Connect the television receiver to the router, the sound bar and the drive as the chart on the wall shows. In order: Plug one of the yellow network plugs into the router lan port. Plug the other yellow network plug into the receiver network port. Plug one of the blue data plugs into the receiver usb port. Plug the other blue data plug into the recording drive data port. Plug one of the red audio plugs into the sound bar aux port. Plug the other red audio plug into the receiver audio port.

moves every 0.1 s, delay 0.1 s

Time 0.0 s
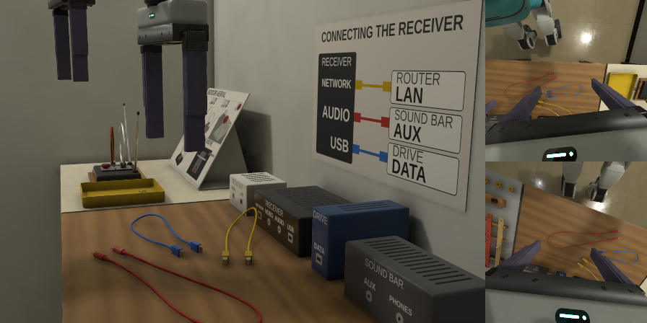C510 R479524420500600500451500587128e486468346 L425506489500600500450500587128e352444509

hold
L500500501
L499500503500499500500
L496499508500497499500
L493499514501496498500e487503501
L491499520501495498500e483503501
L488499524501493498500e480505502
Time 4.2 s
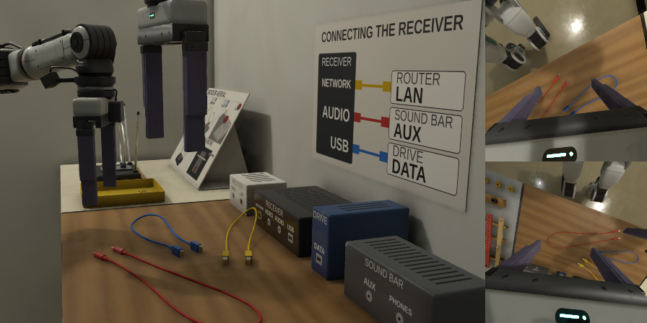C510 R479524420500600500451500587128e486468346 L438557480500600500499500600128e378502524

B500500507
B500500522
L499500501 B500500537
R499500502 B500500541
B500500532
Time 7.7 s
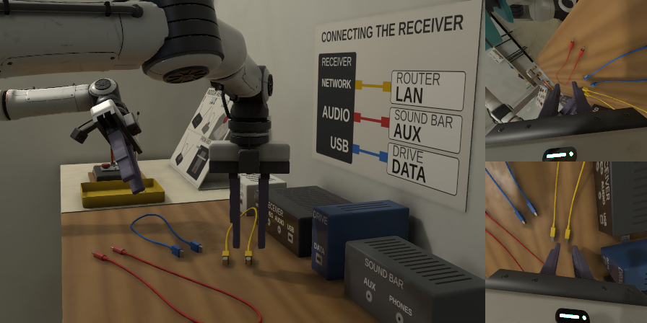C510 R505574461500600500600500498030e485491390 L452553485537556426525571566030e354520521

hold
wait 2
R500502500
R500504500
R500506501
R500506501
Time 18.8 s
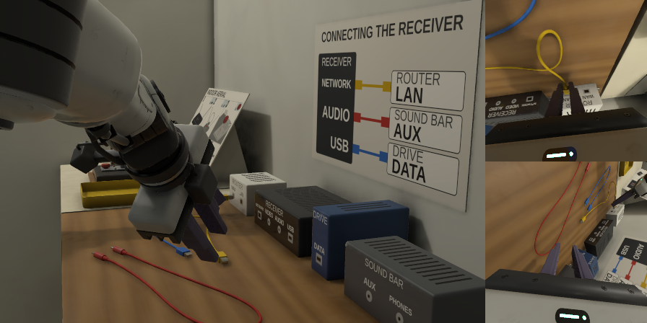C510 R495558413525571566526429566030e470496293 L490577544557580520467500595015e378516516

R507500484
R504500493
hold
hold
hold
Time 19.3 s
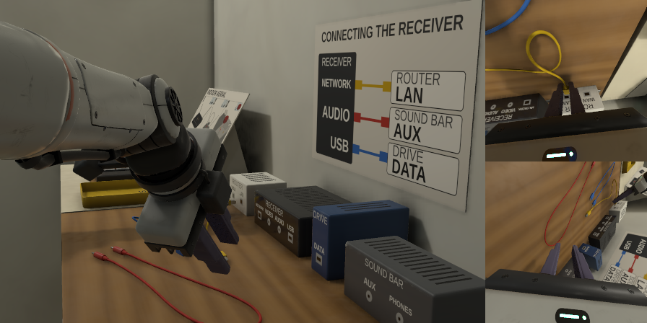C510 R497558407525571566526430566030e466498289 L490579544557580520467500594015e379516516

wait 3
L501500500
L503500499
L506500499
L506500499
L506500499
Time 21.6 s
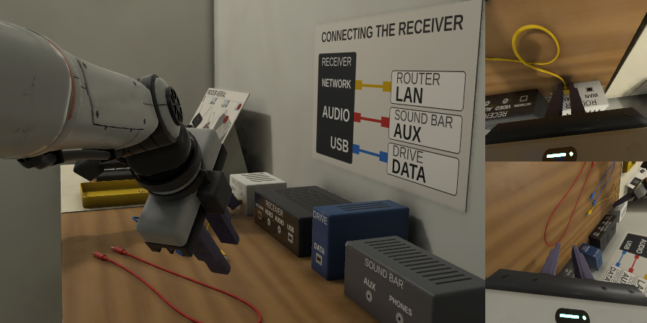C510 R497558406526571566526430566030e466498289 L497579545556580519467500595015e387516511

hold
hold
L500501499501500499500
L498501499
hold
hold
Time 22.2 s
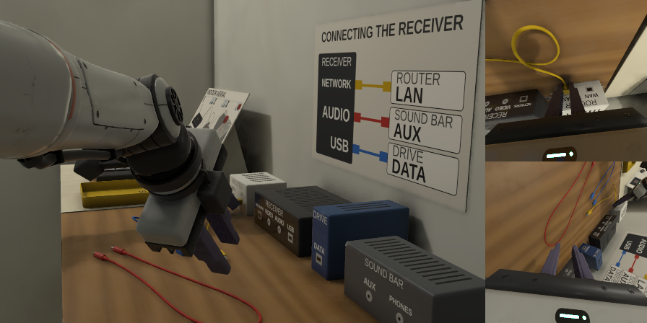C510 R497558407525571566526430566030e466498289 L497579545557579520467499594015e386516512

hold
L500500500500500500500
hold
hold
hold
L499500500500500500515
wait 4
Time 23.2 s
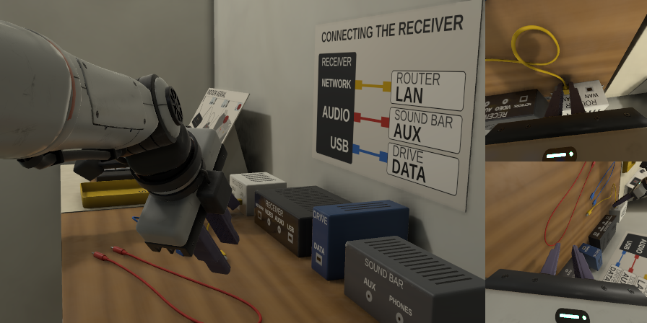C510 R497558407525571566526430566030e466498289 L497579545557579520467499594030e386517512

hold
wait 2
R499500505 L498495499
R497500513 L494489498
R495500524 L490480497499500501500
R494500533 L488474496
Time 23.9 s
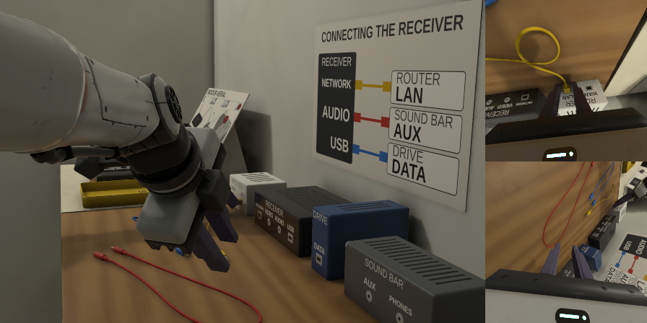C510 R496558410525571566526430566030e472495294 L495575545557579520467499594030e383515514

R494500537 L483474493
R494500536 L475481489500500500500
R495500527 L467490485
R497499516 L460497482e458498513
R499499507 L454500478e452495512
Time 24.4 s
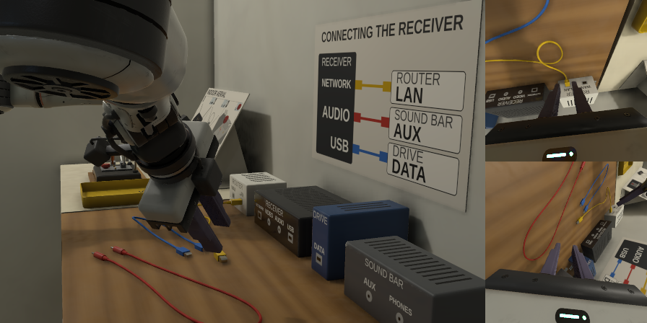C510 R494558427525571566526430566030e485491310 L484565540557580521467499594030e370512520

R500499502 L449500476
L448501475
L450501476
L456501479
L464501483
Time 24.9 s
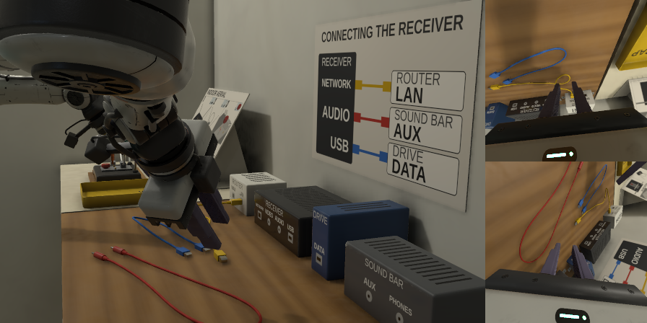C510 R493558429525571566526430566030e486491312 L455565527557579521467499594030e340509524

L476501489
L486501493
L494501496
L498501499
hold
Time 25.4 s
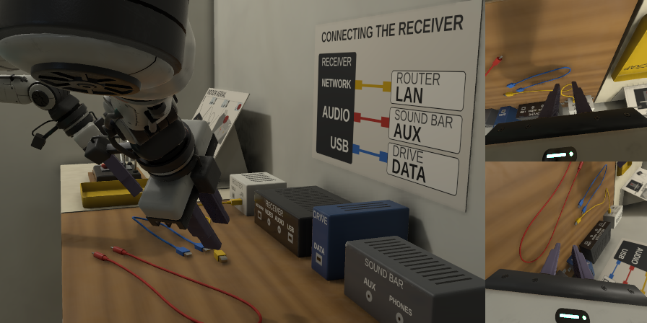C510 R493558429525571566526430566030e486491312 L445565522557580520467500594030e333508523

hold
L500500500
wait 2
B500500495
B500500482
B500500465
R501500499 L501500499 B500500450
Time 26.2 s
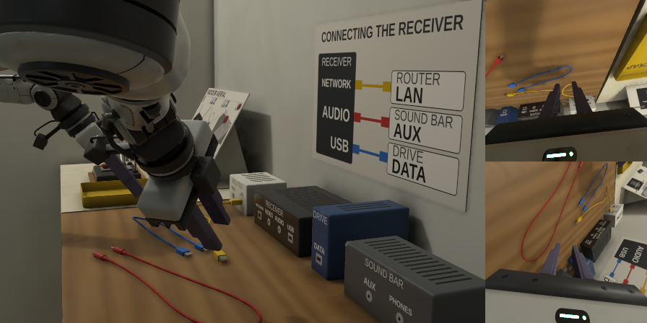C510 R494558424528571565528430565030e481490306 L450565520558580518471500596030e340508525

B500500440
R500500499 L501500499 B500500437
B500500441
B500500452
B500500468
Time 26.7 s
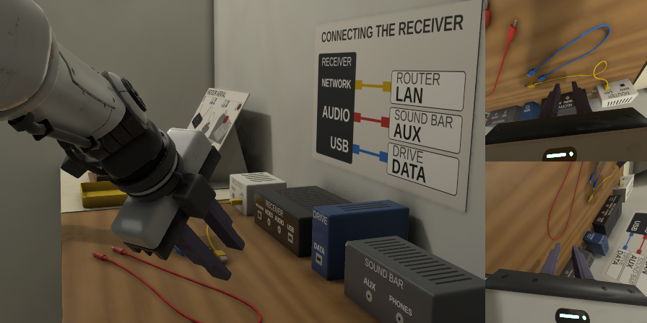C510 R499558397541571557542429557030e460491285 L476565499560580505492500600030e370508529

R500500501 L499500501 B500500486
R500500502 L499500502
hold
hold
hold
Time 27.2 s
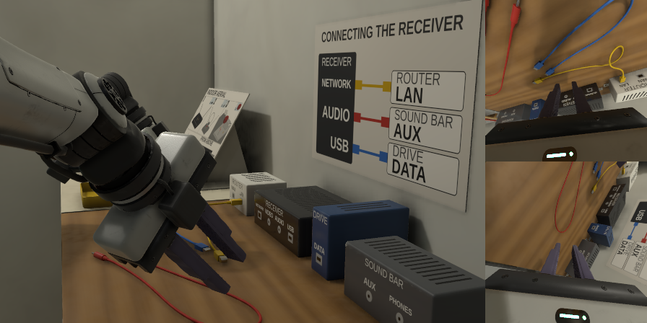C510 R499558392543571556544430556030e458491283 L480565496560580503496500600030e373508529

L501500497500504501500
L503500494500510502500
L507501489500519503500
L509501483500527504500
L511501479501531504500
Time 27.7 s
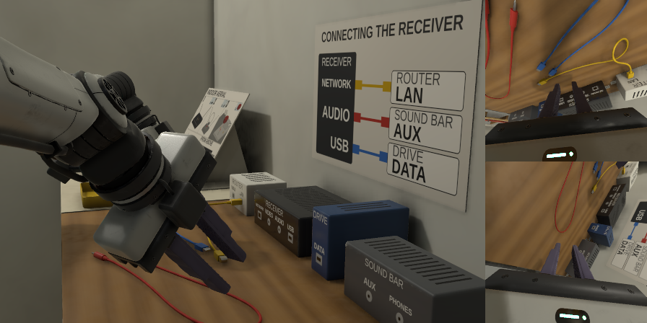C510 R499558392543571555544430556030e458491283 L482565492556582490517500599030e376508529

L513500476502533504500
L513501475503534505500
L513501476503535504500
L512501478504535503500
L510504480504533503500
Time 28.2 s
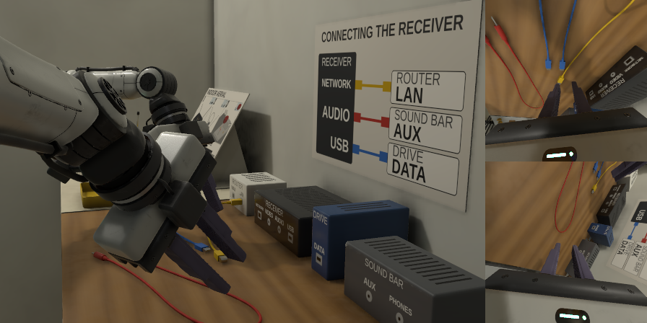C510 R499558392543571555544430556030e458491283 L489566479534587464572500569030e396510523

L507510485504528502500
L505517490504522501500e526503484
L502518495503513501500e515501490
L501514498501506500500
L501508499
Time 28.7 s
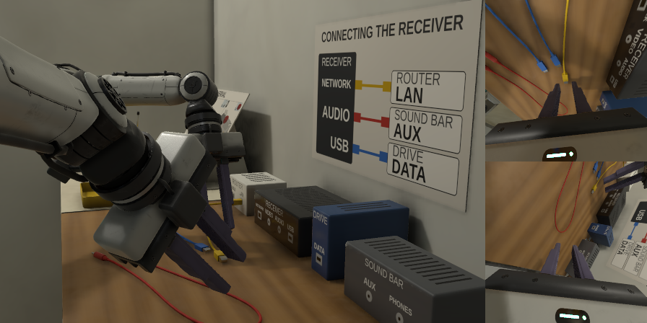C510 R499558392543571555544430556030e458491283 L492573473515590459594501535030e408511515

hold
L500500500
hold
hold
L500504500
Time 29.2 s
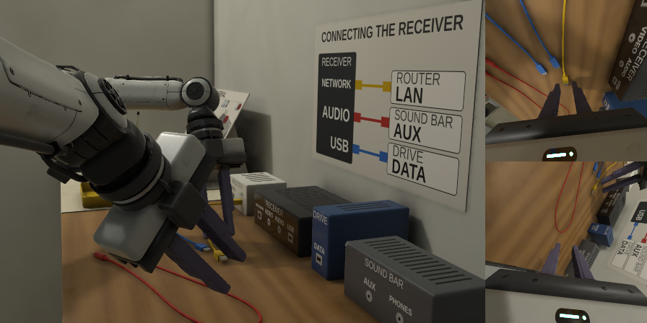C510 R499558392543571555544430556030e458491283 L492574473515590459594500534030e408512515

L500508500
L500514500
L500518499501499500500
L500515499
L500509499
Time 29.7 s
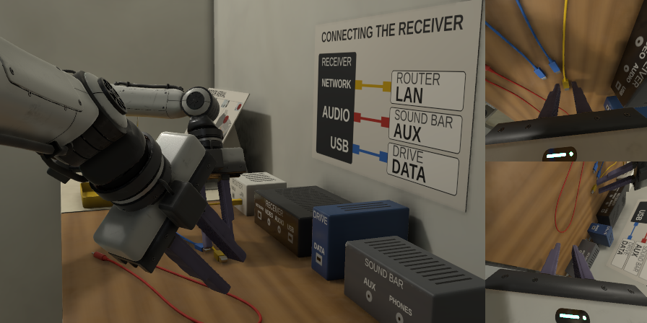C510 R499558392543571555544430556030e458491283 L492580472515590460594500535030e408515515

L500504500
L500502500
hold
hold
hold
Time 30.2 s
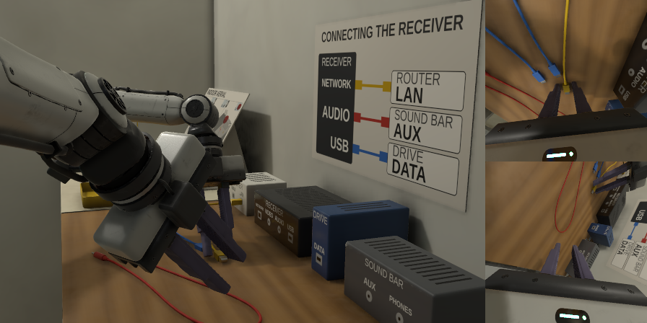C510 R499558392543571555544430556030e458491283 L492582472515590460594500535030e408515514

L500500500500500500470
hold
hold
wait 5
L500495500
L500488500
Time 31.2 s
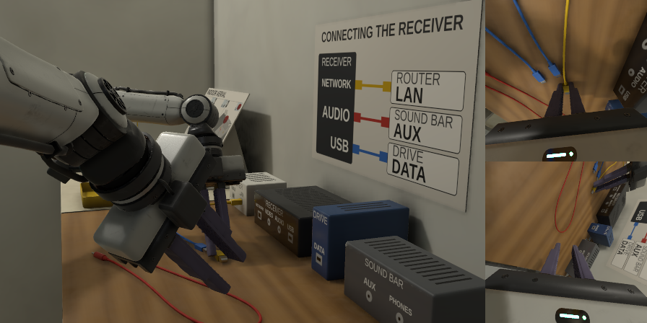C510 R499558392543571555544430556030e458491283 L492581472515590460594500535015e408515515

L500477502500499500500
L500469504500496500500
L502470509500488500500
L503476515499480501500
L504487522499473501500e483490512
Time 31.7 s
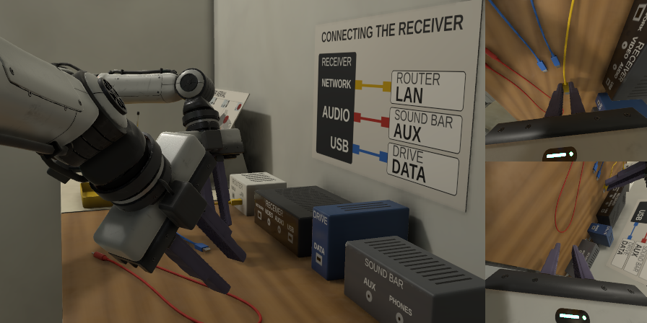C510 R499558392543571556544430556030e458491283 L492568476522590463586500551015e404510518

L505495529500469500500
L504499532500467500500
L504499534500466500500
L504500535500466500500
L503500535500466500500
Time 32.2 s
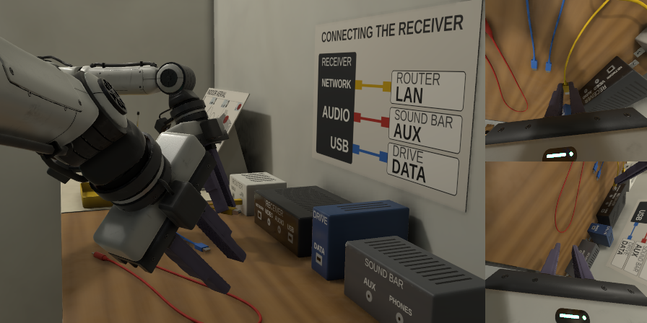C510 R499558392543571556544430556030e458491283 L495566494539590482540500592015e395507523

L502501536500466500500
L502501535500466500500e497494502
L503504532500468500500
L505507527501471500500
L508517520501478500500
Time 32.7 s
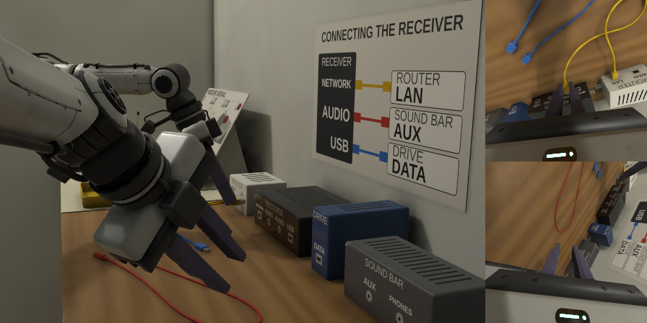C510 R499558392543571555544430556030e458490283 L497568511542590508481500598015e395506524

L510523515500485500500
L509521509500493500500
L506513503
L503507501
L501502500
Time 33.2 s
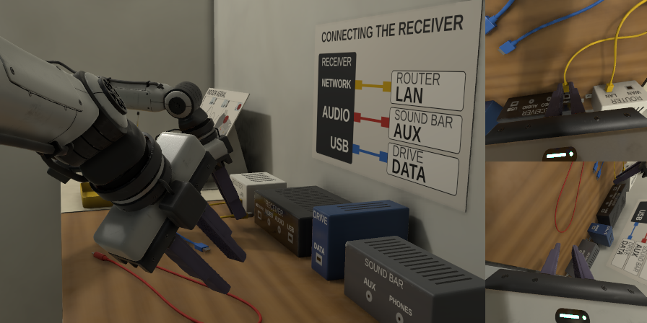C510 R499558392543571555544430556030e458490283 L500577516541590514468500595015e399510521

hold
L500499500500499500500
hold
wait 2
L501500499
L503500499
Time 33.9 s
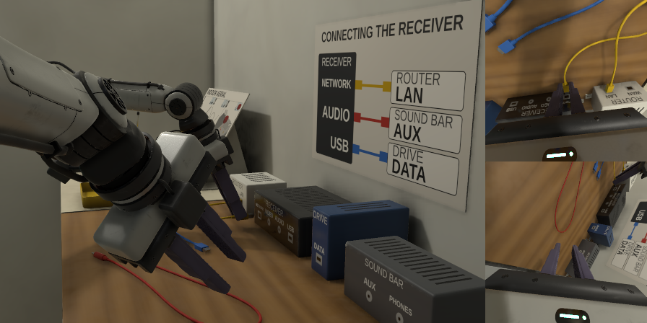C510 R499558392543571555544430556030e458490283 L501577516541590514467500594015e400510521

L505499499
L506499500
L506500500
L505500501
L505500502
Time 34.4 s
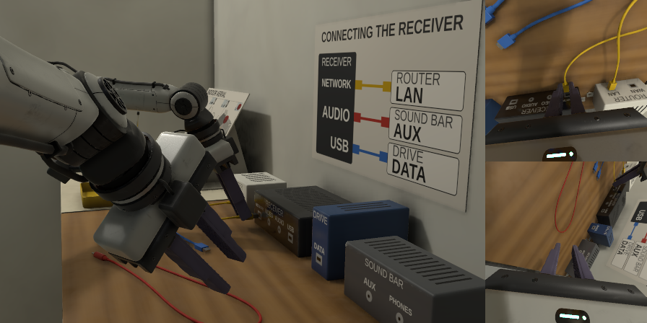C510 R499558392543571555544430556030e458490283 L504577516541590514467500594015e402510519

L505500502
L505500502
L506500502
L507500502
L507500503
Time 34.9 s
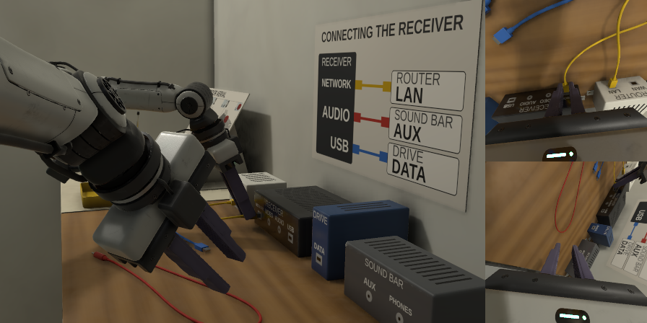C510 R499558392543571555544430556030e458490283 L506576517540591514467500594015e405510518

L508500503
L509500503
L511500504
L510500504
L511500504
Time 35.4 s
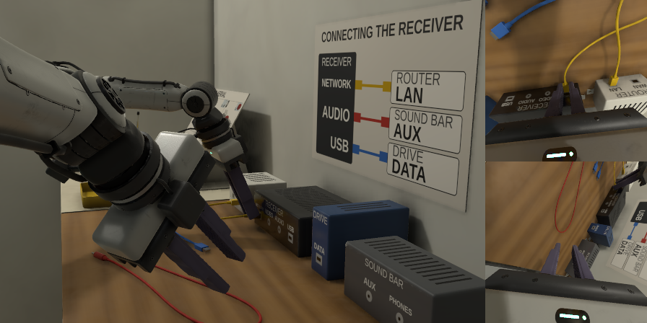C510 R498557392543571556544429556030e458490283 L507576517539591514467500594015e406510517

L513500505
L501501501500500499500
L501501501501500498500
hold
L503501501500500499500
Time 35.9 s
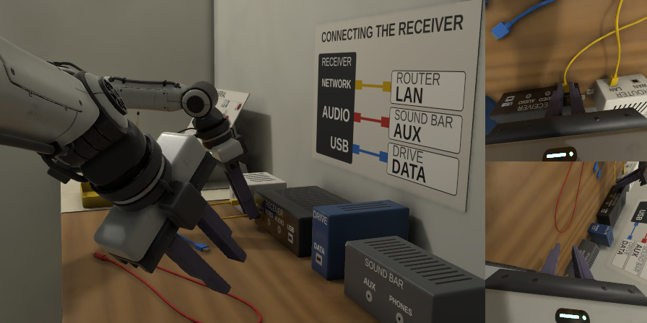C510 R499558392543571555544430556030e458490283 L507576517539591514467500594015e406510517

hold
hold
L500500500500500498500
L498500499
hold
L498500499
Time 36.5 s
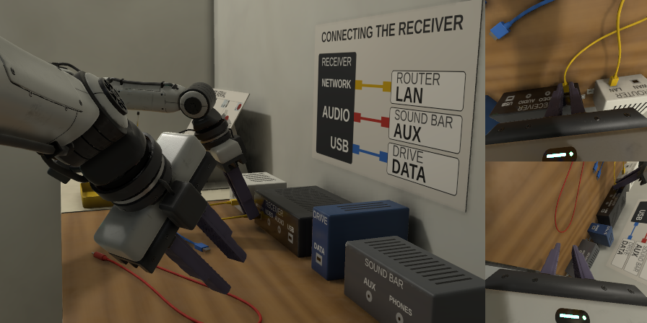C510 R499558392543571555544430556030e458490283 L507577517541590514467500594015e405511518

hold
hold
L500500500500500500500
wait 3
L499500500500500500515
hold
hold
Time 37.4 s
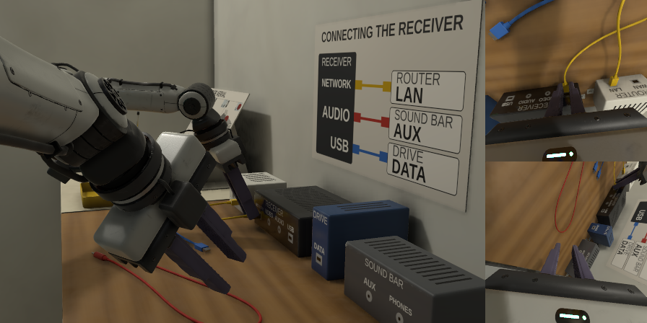C510 R499558392543571555544430556030e458490283 L507577517541590514467500594015e405511518

hold
hold
hold
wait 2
L497494499
L492487497
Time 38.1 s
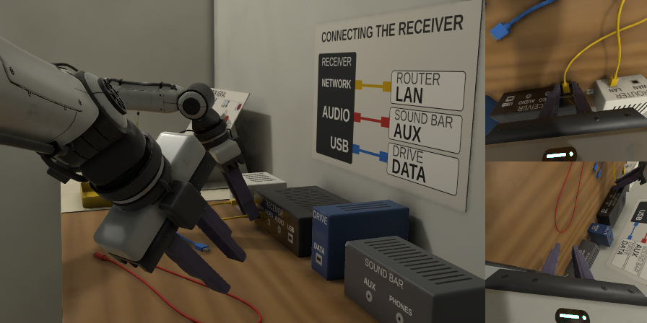C510 R499558392543571555544430556030e458490283 L506576517541590514467500594030e404510518

L488479495500502500500
L487476493500505501500
L487482488500512501500
L487491482500521500500
L484497476500529500500
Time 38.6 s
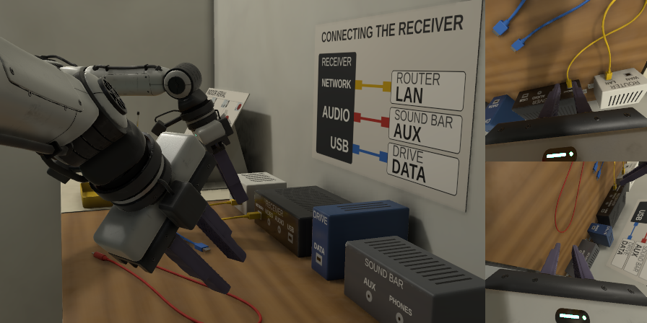C510 R499558392543571556544430556030e458490283 L499566511543590507485500599030e397507523

L482499470500534500500
L480500466499537501500
L478501465499537501500e490498504
L478501466500537500500
L478501468500536500500
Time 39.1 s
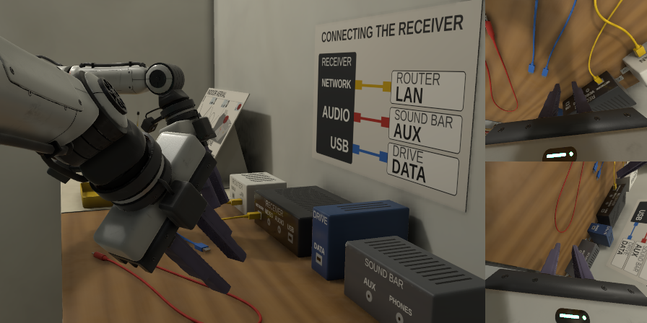C510 R499558392543571556544430556030e458490283 L488566494538590479550500587030e390507526

L482508473499532500500
L487516481499525500500
L492518489500516500500
L496515495500507500500
L498509499500502500500
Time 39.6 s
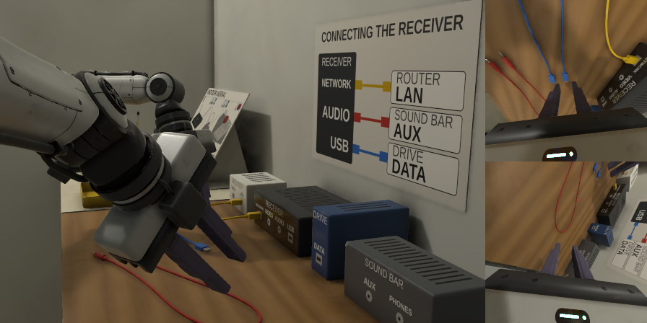C510 R499558392543571555544430556030e458490283 L482573484527590465579500561030e391511525

hold
hold
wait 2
L501504500
L501508500
L501514500
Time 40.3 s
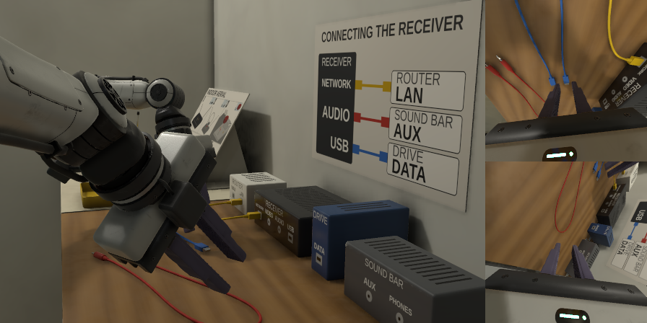C510 R499558392543571555544430556030e458490283 L482575484526590465580500561030e391512524

L501518500500499501500
L501515500
L501510500
L501505501
hold
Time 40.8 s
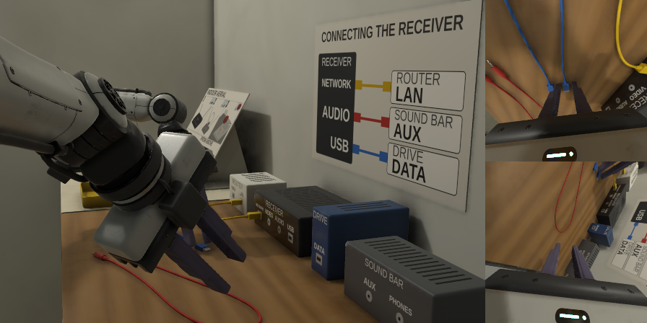C510 R499558392543571555544430556030e458490283 L483582485526590465579501561030e392514523

L500501500
hold
hold
hold
L500500500500500500470
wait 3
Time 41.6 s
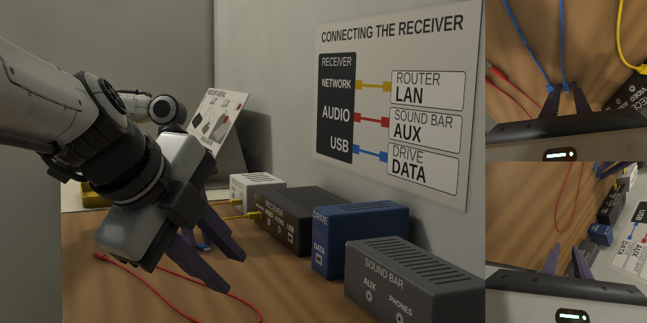C510 R499558392543571555544430556030e458490283 L483582485526590466579501561021e392515523

hold
hold
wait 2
L500494500
L500488500
L501478500500498500500e500488503
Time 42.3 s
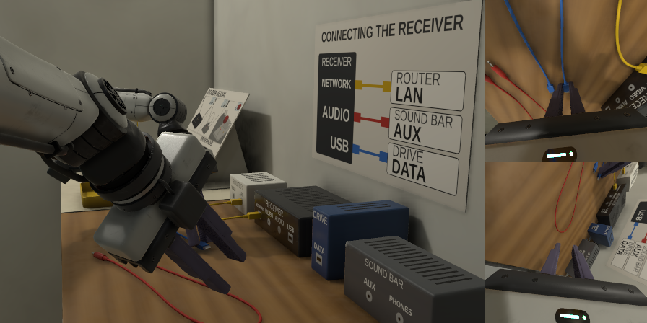C510 R499558392543571555544430556030e458490283 L482580485526590466579500561015e392514524

L503470499500495500500
L508470497500489500500
L514475496500482500500
L520485494500475500500
L525494493500469499500
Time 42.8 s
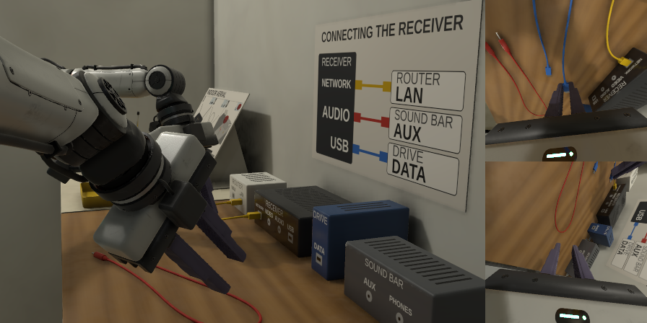C510 R499558392543571555544430556030e458490283 L488566483534590474560500580015e394508524

L528499492500467499500
L529499491500467500500
L528500492500466500500
L527500493500466499500e534498479
L525503494500468499500e533498477
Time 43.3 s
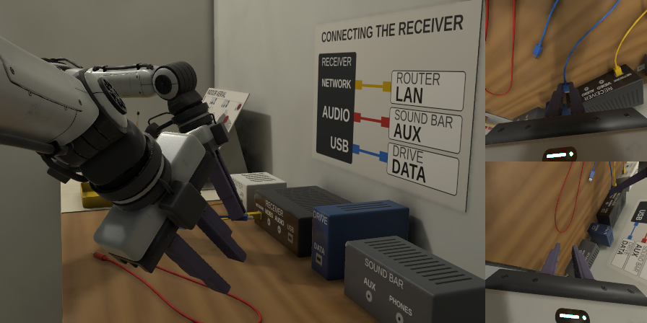C510 R499558392543571555544430556030e458490283 L503566479543590500501500600015e409508516

L523508496500471499500
L520516500500479499500
L517522502500487500500
L512520503500493500500
L507514502
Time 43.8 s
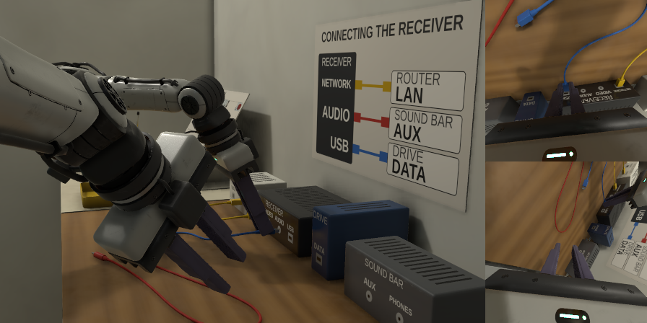C510 R499558392543571555544430556030e458490283 L514575479541590515467500594015e420512505

L503506501
hold
L500500500
hold
hold
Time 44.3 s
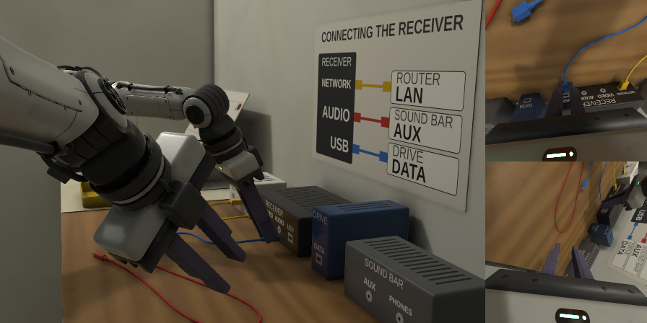C510 R499558392543571555544430556030e458490283 L515576479541590515467500594015e421512504

hold
hold
hold
hold
L501500500
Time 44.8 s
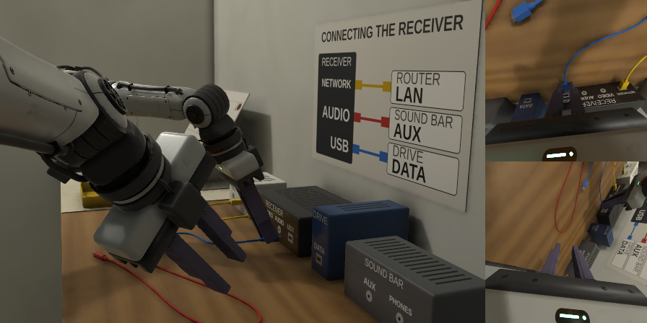C510 R499558392543571555544430556030e458490283 L515576479541590515467500594015e421512504

L503500499
L505500498
L506500498
L506500499
L505500500
